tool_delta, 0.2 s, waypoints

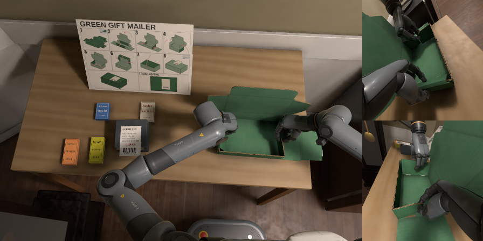R 356 1156 351, -17 93 -32, -81 5 58, 0, tips 19 42 123, 24 56 122, 6 43 75, -13 41 66. L 132 1154 380, -19 98 2, -95 -18 -25, 10, tips 17 -29 123, 25 -67 124, 6 -44 73, -13 -40 65. Base. Camera 1213, -1 94 35, 100 2 0

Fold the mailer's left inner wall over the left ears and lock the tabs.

R497499506501501501500t504515494i500493497m500500499r500500502 L499499501500500500499t500500500i500501500m500500500r500500500 B500500500
